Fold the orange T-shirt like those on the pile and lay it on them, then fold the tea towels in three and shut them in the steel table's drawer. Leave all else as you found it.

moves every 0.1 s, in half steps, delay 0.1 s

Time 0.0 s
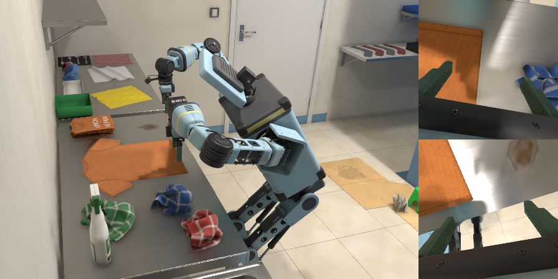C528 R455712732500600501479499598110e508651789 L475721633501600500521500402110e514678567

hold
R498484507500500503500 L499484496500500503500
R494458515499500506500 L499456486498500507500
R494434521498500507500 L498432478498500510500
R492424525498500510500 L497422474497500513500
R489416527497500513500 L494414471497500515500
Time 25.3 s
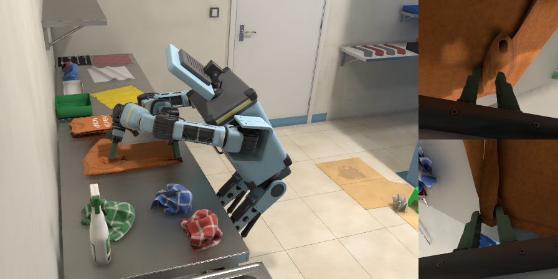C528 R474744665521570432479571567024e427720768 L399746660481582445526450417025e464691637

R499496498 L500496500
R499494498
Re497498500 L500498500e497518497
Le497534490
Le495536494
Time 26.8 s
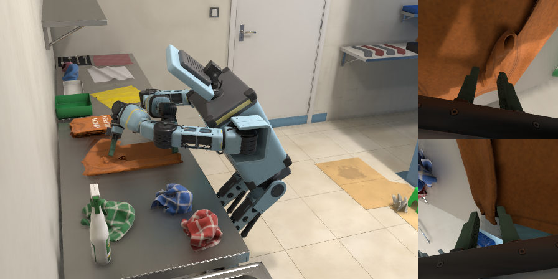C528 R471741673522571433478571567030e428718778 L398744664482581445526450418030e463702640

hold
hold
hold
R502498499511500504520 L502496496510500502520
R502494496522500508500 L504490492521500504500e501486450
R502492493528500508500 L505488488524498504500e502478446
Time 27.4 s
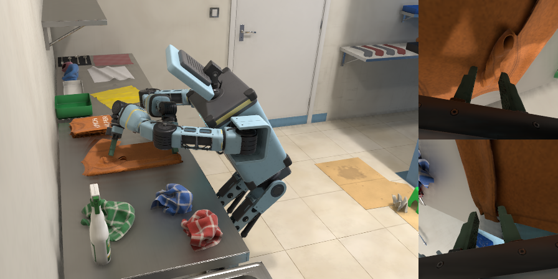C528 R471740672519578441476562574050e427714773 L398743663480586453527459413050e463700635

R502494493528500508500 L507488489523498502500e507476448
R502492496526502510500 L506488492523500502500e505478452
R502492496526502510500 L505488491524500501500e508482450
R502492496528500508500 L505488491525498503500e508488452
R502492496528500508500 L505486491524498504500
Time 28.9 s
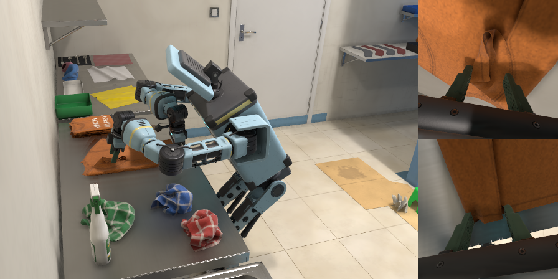C528 R472743669495599515470484594050e432687726 L402743656466592520529530409050e474708595

R498510510518500506500 L496510511515500506500
R492504522 L491504530505500506500
R490502529 L487502541
R492502528 L488502539498498504500
R492502525 L488502536498498504500
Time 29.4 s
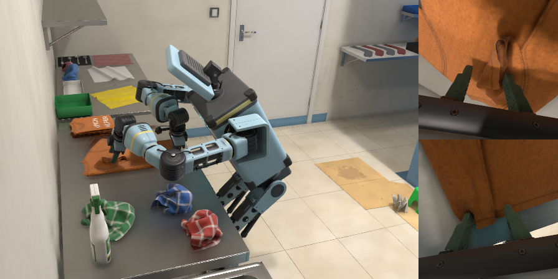C528 R471744675494598520471479593050e432687727 L399744663462590523528535410050e473711597

R492502525 L489502537498498504500
R492502525 L486502537
R492502525 L486500537500498503500
R492502525 L487500534
R492500525 L487500534500500503500
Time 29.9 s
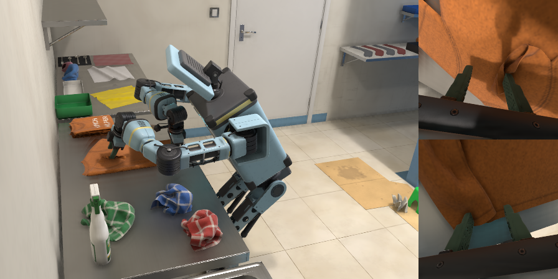C528 R468745681494598520471479593050e430688734 L396744673460589522529535411050e469710606

R492500525 L487502534
R491500523 L487502534500500503500
R491502523 L487500534
R492498525 L488496530498498501500
R487480526496500498500 L505478509496500495500
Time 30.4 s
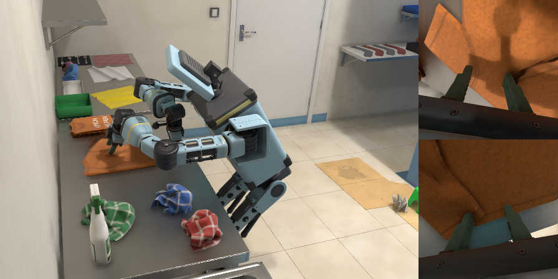C528 R466745688494598520471479593050e428688740 L392745682458588521528534411050e466709614

R482458525490500498500 L523458484495502488500
R479448525490500498500 L531450469496504485500
R481448524492500496500 L531450469496504485500
R481450524491500495500 L531450469495504484500
R479450525489500496500e506478557 L531450469495504484500
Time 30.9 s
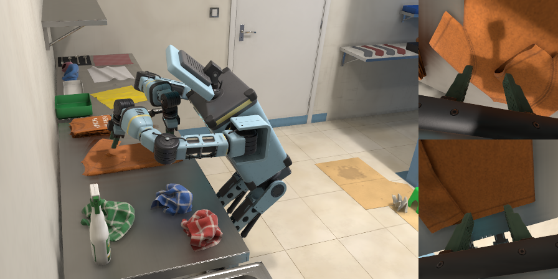C528 R461732695497599511470489595050e427684756 L400732675470594518530527408050e467701612

R480448526489500496500e507480559 L531450469495504484500
R479448525490500498500 L533448471495504484500
R479450525490500498500 L531450469495504484500
R481452524492500496500 L528452472496504485500
R489470515495500497500 L517472483498502491500
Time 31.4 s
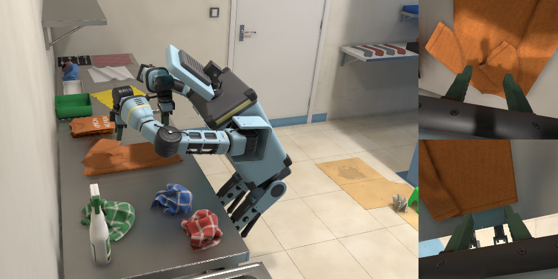C528 R456718702500600501470499595050e429680770 L408718667484598515529519406050e468692610

L506492495499500496500
L500500497
hold
R497500503500500500495 L503500500500500500490
R475498520e507498528 L523502499497500497500
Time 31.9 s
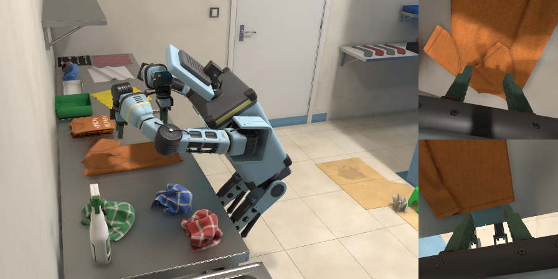C528 R455717702500600500470500595049e429680772 L409717666486598514529518406043e468691610

R454498538e516492554 L543506496493500495500e512484480
R444496546e518496563 L552506497492500494500e520472474
R441496548e515510553 L556504496491500492500e519470476
R441496545501500502500e515512550 L555504494492500491500e512480480
R441496545e519498549 L553504495494500492500e516480482
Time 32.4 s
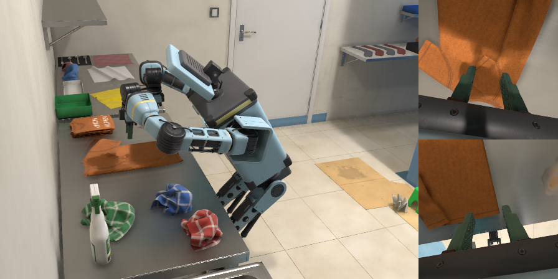C528 R441716714500600500470500595045e433681787 L423718665492599507530509405040e472686603

R441494545e521498545 L553504495494500492500e514476483
R443496547e517508540 L555504494492500491500e513480484
R443496547 L553506495492500491500e511488485
R438498541501502502493 L554506500492502494494e509484492
R430508513 L554510525e502484506
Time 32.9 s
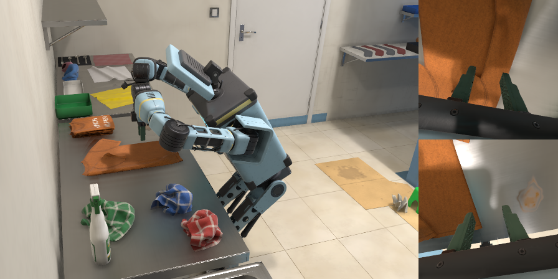C528 R424715726500600500470500595042e438683797 L437719664499600501530501405040e475681599

R426518483500500500500 L552514551499500498500
R421524467 L551518562
R420526465 L549518563
R421524467 L550518565
R421524467e478500445 L553518565
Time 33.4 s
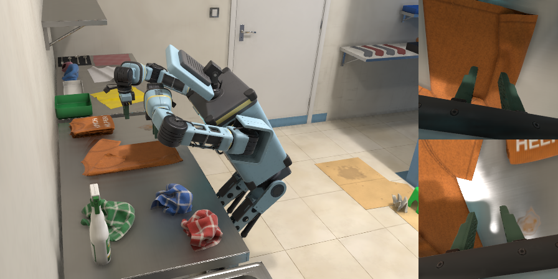C528 R403720720501600500470500595038e432686787 L451724680499600500530500405034e472679607

R421524464 L553518565
R425524466 L548520564
R447538471 L526532564
R473552476 L501542561e483512558
R485558479 L491548562e484516557
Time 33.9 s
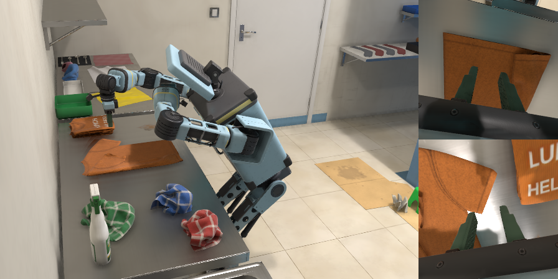C528 R387729712500600500470500595038e428689775 L460731698500600500530500405034e468680622

R486558480 L489550563
R486558480 L489550563
R488552482 L490544557
R493532488 L494528533
L499510511
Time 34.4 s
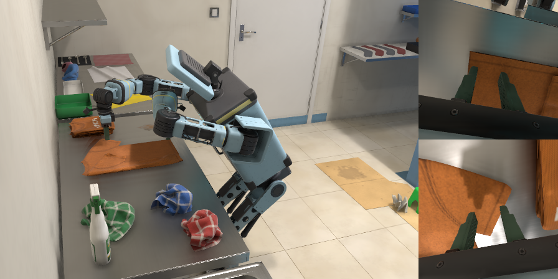C528 R384743708500600500470500595038e426696771 L458743712500600500530500405034e465686636

R500500497 L500500500
hold
R500502500 L499502498
R498508501 L500510500
R498516501 L501518502
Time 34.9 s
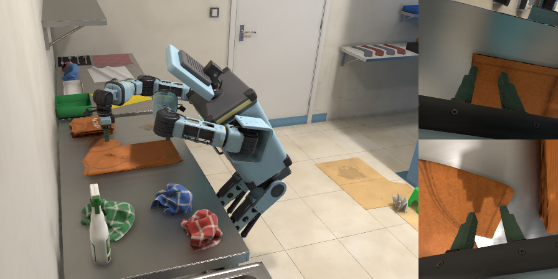C528 R384744708500600500470500595038e426697771 L458744712499600500530500405034e464686636

R497522500 L501522504500500497500
R497520500e500502500 L501522504
R497512500
L500504500
hold
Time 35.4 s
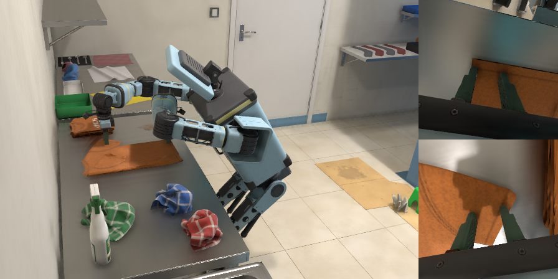C528 R383748708500600500470500596038e426697771 L458748713501600500530500405034e464689637

hold
R500502500
R500504500 L500502500
R500506500 L502504499
R501506502 L502506499
R501508502 L499506498
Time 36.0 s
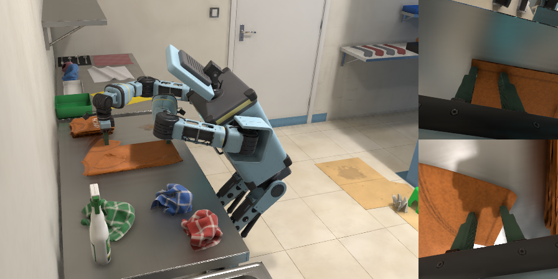C528 R383748708499600500470500596038e426698771 L458749713501600500530500405034e464689637

R500508500 L498506501
L498506501
L500508500
L500506500
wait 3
R500508500502498499490 L499506498500500500490
R500508497502498499490 L500504497500500500490
R502508496500500500490 L501506494500500500490
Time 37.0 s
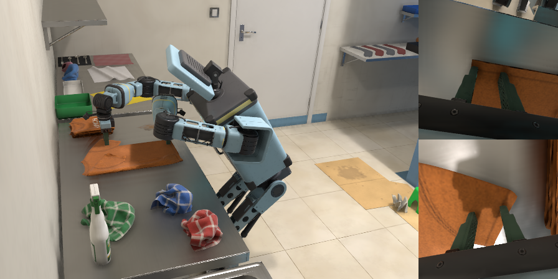C528 R383748708500600500470500595028e426698770 L458749713501600500530500405025e464689636

R502508493 L501506494
R502508493499500498490 L502506493500500500490
R502508493500500497490 L502506493
R502508493502500499492 L501506492500500500495
R502508493 L501506492
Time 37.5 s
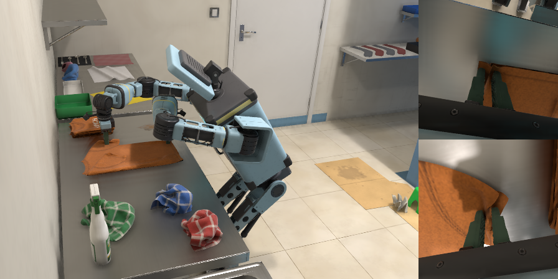C528 R384748706500600500470500595008e426698769 L459749711500600500530500405007e464689634

R502508493500500500495 L502506493
R504508492 L502504493
R504508492 L502506493
hold
R500506497
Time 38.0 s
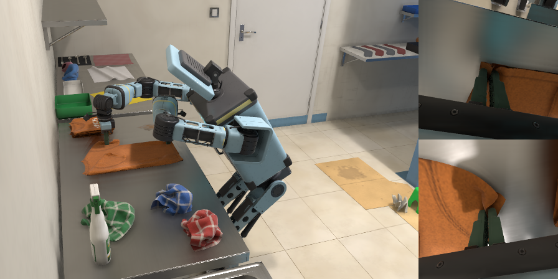C528 R385748704500600500470500595004e425698768 L459749710500600501530500405006e464689633

L499506498
R499508498
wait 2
R502482493500500503500 L499498496500500500500
R504460486498498507500 L501490492503500500500
R506456479498498507500 L502488490504500502500
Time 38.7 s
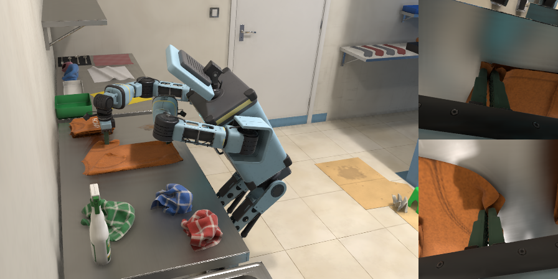C528 R385744703497600499470500595004e425696768 L459748709500600501530501405006e464689632

R508466475499500506500 L504490492
R508472475499500506500 L502490493503500500500
R508476475499500506500 L502490493503500500500
R510478471498500504500 L502492490504500502500
R512478467497500505500 L504492489
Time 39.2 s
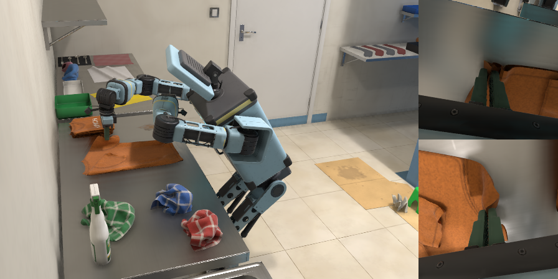C528 R387737696492600498470500595004e425693764 L460746707499600504530504405006e465688628

R512480464497500505500e502482480 L504494486503500500500
R512482461498500504500 L504494486
R512486461499500506500 L504494486503500500500
R513488459499500506500 L506494485
R514490457498500504500 L506496485503500500500
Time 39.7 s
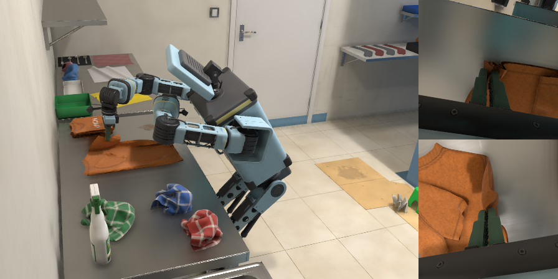C528 R391732685487599496470500595004e426689757 L461744703498600507530507405006e465687623

R514492457498500504500 L506496485
R516496456498500507500 L503498485503500500500
R514498457 L503498485504500502500
R514502457498500504500 L506498485
R514504457497500505500 L506498485501500502500
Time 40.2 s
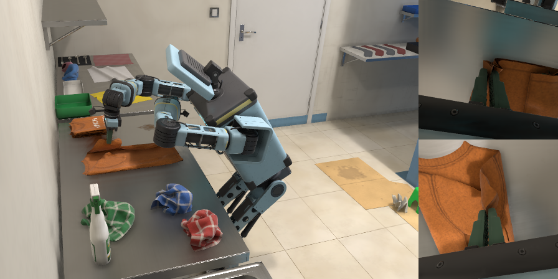C528 R394731673483598495470500595004e426689748 L462743699497600509530510405006e467688617

R514508460498498507500e504496471 L504502486503500500500
R514510463499498506500e506494472 L504502486503500500500
R514512463498500504500 L504502486503500500500
R512514464497500505500 L503504487
R514528460498500507500 L504510486504500502500
